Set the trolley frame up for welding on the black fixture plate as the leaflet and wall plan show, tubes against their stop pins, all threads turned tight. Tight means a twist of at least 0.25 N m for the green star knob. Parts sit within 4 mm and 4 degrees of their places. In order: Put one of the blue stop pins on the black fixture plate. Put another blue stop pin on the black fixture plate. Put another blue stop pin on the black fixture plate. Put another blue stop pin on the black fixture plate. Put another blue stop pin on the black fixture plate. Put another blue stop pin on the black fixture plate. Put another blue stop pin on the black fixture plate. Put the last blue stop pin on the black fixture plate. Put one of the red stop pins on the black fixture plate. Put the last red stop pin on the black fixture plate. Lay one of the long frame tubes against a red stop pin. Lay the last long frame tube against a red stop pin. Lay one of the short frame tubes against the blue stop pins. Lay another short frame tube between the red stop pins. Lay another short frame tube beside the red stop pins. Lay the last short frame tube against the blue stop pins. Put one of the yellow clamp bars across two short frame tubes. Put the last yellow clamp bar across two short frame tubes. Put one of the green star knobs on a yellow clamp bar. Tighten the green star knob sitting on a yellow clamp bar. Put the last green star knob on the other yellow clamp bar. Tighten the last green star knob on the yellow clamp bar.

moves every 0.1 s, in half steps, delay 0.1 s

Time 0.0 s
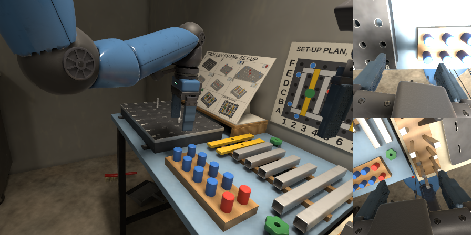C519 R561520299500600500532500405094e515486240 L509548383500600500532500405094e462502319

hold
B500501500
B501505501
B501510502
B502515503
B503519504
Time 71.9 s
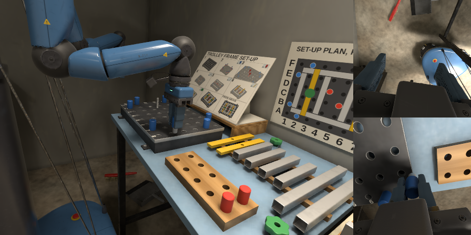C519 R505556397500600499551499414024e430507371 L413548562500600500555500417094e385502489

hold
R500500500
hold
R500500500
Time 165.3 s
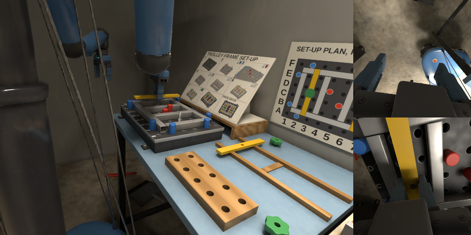C519 R484553469500600500551500414025e486502389 L399548530500600500582500442094e398502452

R500508500
R500508500
R500506500
R499508498
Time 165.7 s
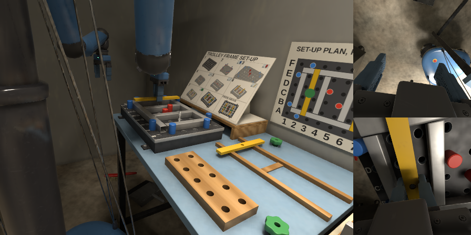C519 R484556469500600500551500414025e486503389 L399548530500600500582500442094e398502452

R499508498
R500508500
R500508500
R500506500
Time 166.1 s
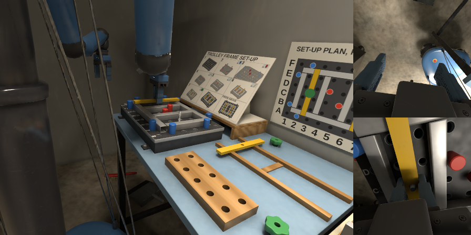C519 R484559469500600500551500414025e486503389 L399548530500600500582500442094e398502452

R500504497
hold
hold
R499502498500500500512
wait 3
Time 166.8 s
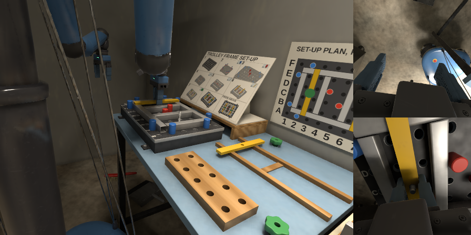C519 R484560469500600500551500414025e486503389 L399548530500600500582500442094e399502452

hold
R500500500
R500492500
R502468499
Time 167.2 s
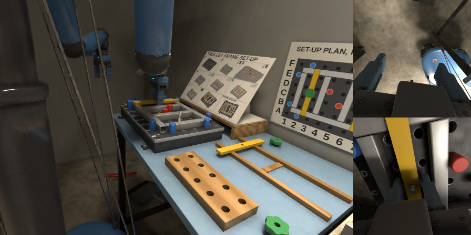C519 R484560469500600500551500414037e486503389 L399548530500600500582500442094e398502452

R511446495
R544436478
R575440458
R596460445
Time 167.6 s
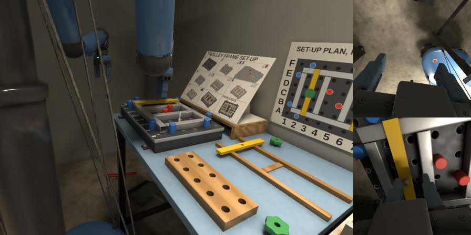C519 R493546464500600501551501414037e488504385 L399548530500600500582500442094e398502452

R606482438
R608494431
R607498430
R605500426
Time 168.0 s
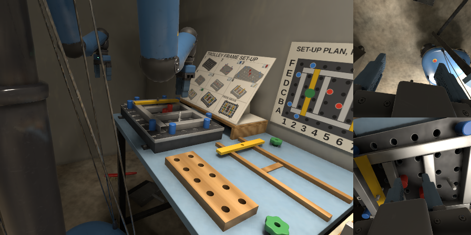C519 R514544451499600501551501414037e491505378 L399548530500600500582500442094e398502452

R602502426
R601502422
R600504420
R598510417
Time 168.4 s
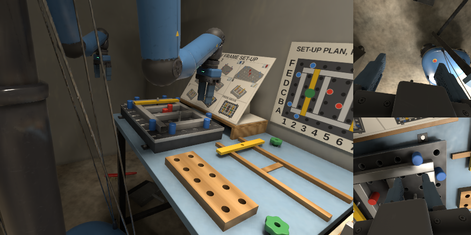C519 R539544432499600501551501414037e494506370 L399548530500600500582500442094e398502452

R595516416
R591526414
R587540415
R577560422498498497500
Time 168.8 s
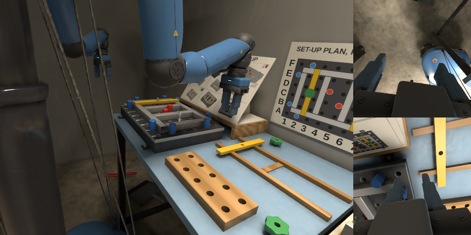C519 R558550414499600501551501414037e496507367 L399548530500600500582500442094e398502452

R562576435
R537574459
R516560481
R505534494
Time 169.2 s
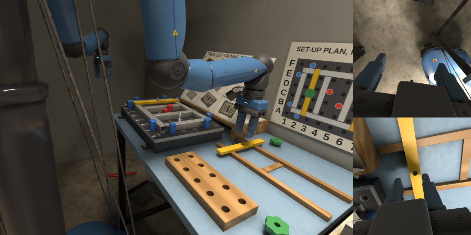C519 R567564405500600500551500414037e497506366 L399548530500600500582500442094e398502452

hold
R500500500500500500500
hold
R502504499
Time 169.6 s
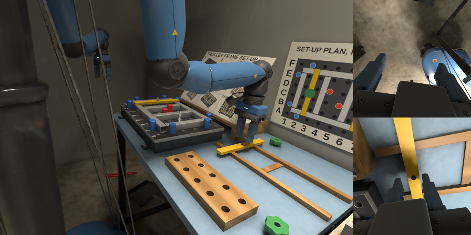C519 R567566404500600500552500414037e497506366 L399548530500600500582500442094e398502452

R499520496
R496534495
R496538495
R498534497
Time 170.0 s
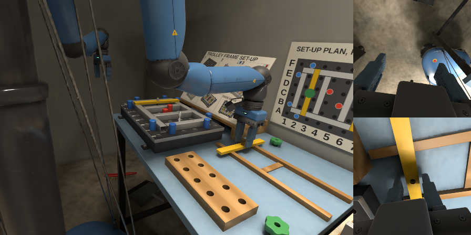C519 R567573403500600500552500414037e497506366 L399548530500600500582500442094e398502452

R500518500
R500504500
hold
hold
R500500500500502500477
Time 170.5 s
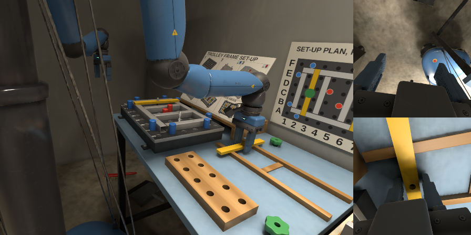C519 R567575403500600500552500414037e497506366 L399548530500600500582500442094e398502452

hold
hold
hold
hold
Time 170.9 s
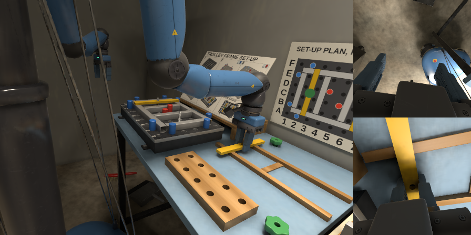C519 R567575403500600500551500414025e497506366 L399548530500600500582500442094e398502452

hold
R500496500
R500482500
R498462501
R488436501
R470416502
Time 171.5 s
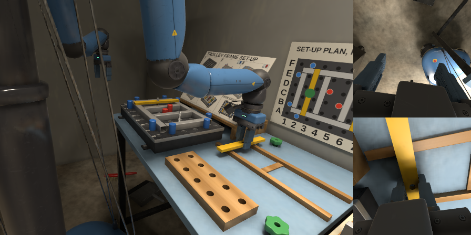C519 R567572403500600500551500414025e497507366 L399548530500600500582500442094e398502452

R437416509
R406428514
R389446524
R380462533
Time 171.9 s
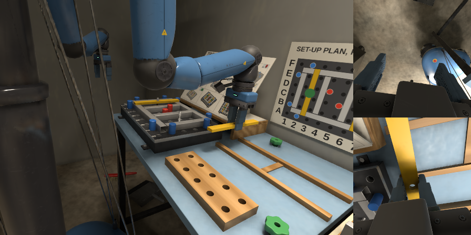C519 R554555405500600500551500414025e488507361 L399548530500600500582500442094e399502452

R380476543
R383486550
R387494559
R397500562
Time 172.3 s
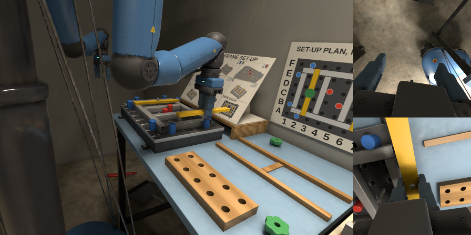C519 R528549414501600500551499414025e480507352 L399548530500600500582500442094e398502452

R422510552
R451518538
R477512519
hold
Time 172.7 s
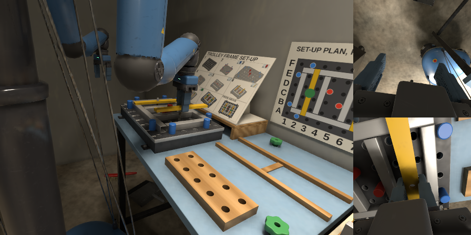C519 R511551425500600500551499414025e483507351 L399548530500600500582500442094e399502452

R500498500
hold
R500498500
R500500500
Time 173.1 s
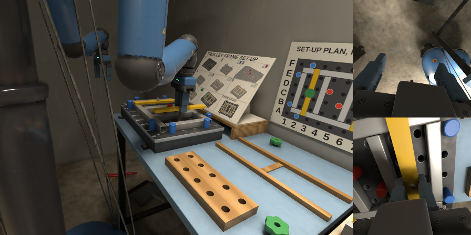C519 R510552426500600500551500414025e483507352 L399548530500600500582500442094e399502452

R500502500
R500506500
R499508498
R499508498
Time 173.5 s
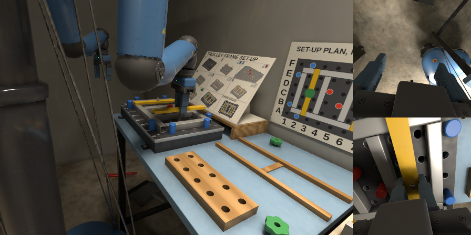C519 R510553426500600500551500414025e483507352 L399548530500600500582500442094e398502452

R500508500
R500508500
R500508500
R500508500
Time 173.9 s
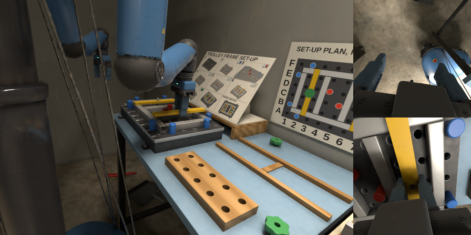C519 R510556426500600500551500414025e483507351 L399548530500600500582500442094e398502452

R500508500
R500508500
R499508498
R499508498
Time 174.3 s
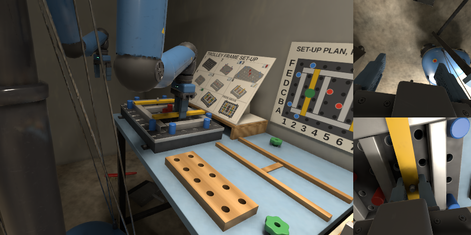C519 R510559426500600500551500414025e483507351 L399548530500600500582500442094e398502452

R500506500
hold
hold
hold
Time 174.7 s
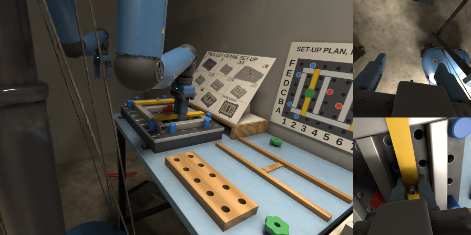C519 R510560426500600500551500414025e483507351 L399548530500600500582500442094e399502452

R500498500
hold
hold
hold
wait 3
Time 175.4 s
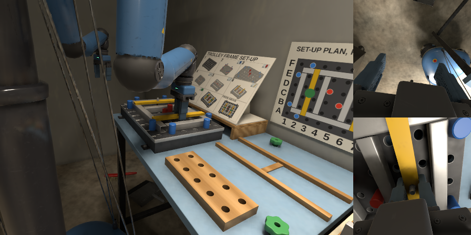C519 R510560426500600500551500414025e483507351 L399548530500600500582500442094e398502452

hold
hold
R500500500500500500526
hold
hold
R500502500
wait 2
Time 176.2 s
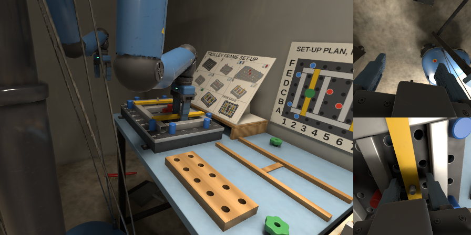C519 R510560426500600500551500414051e483507351 L399548530500600500582500442094e398502452

R500486500
R502458499500498500500
R525440494500488500500
R567438483500472500500
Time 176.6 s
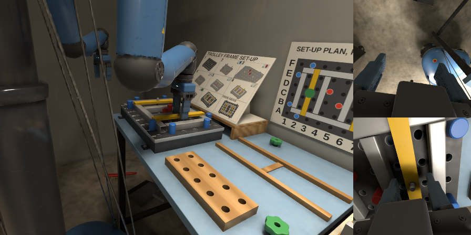C519 R510556426500600500551500414051e483507351 L399548530500600500582500442094e398502452

R601452476500456500500
R620474475498448501500
R628492476497444500500
R631500479499444498500
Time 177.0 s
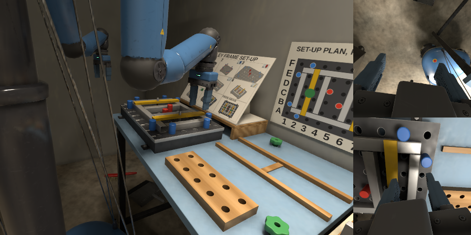C519 R530545421499600500575501433051e485507359 L399548530500600500582500442094e398502452

R631500484499444498500
R634500487499442498500
R633504492500442497500
R631510496500444497500
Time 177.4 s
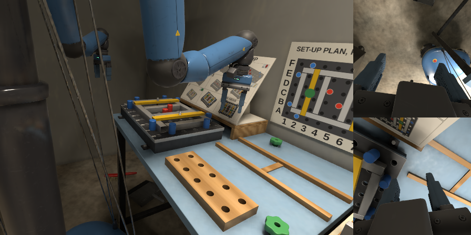C519 R559545418499600500596501471051e499506370 L399548530500600500582500442094e398502452

R632518501499444498500
R630526505499446498500
R618540506500450497500
R596556507500458497500
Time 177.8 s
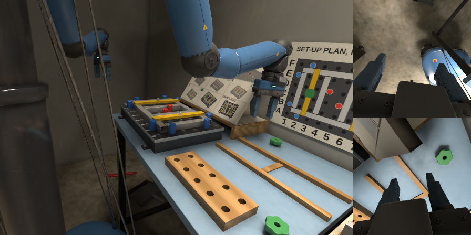C519 R588549418499600500599501513051e519499379 L399548530500600500582500442094e398502452

R580564508500466497500
R552566507500476497500
R525564504499488498500
R508542501
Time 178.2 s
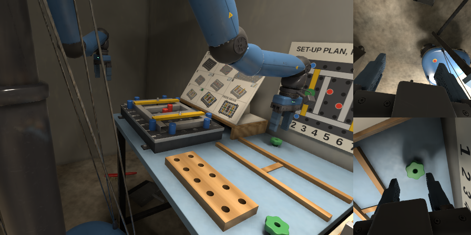C519 R605562419499600500592501539051e535489384 L399548530500600500582500442094e399502452

R501512502502498499500
hold
hold
R500518503
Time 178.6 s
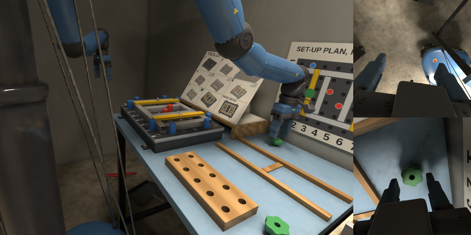C519 R606568419500600500591500541051e538487385 L399548530500600500582500442094e398502452

R499534506
R500536503
R500532500
R500518500
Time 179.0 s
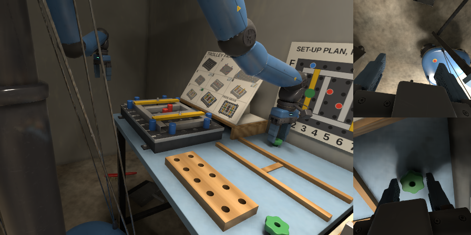C519 R606574420500600500591500541051e540485387 L399548530500600500582500442094e398502452

hold
hold
hold
R500500500499500498481
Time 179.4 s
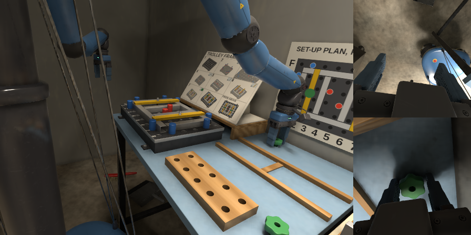C519 R606576420500600500591500541051e542483388 L399548530500600500582500442094e398502452

R500500500
hold
hold
hold
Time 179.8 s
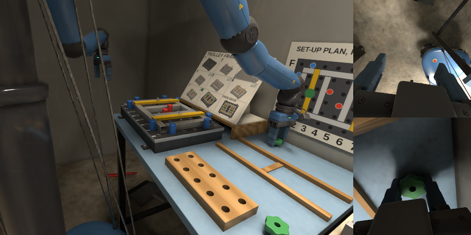C519 R606576420500600500591500541043e541484388 L399548530500600500582500442094e398502452

hold
R500496500
R500484500
R499468498
R489444495500496500500
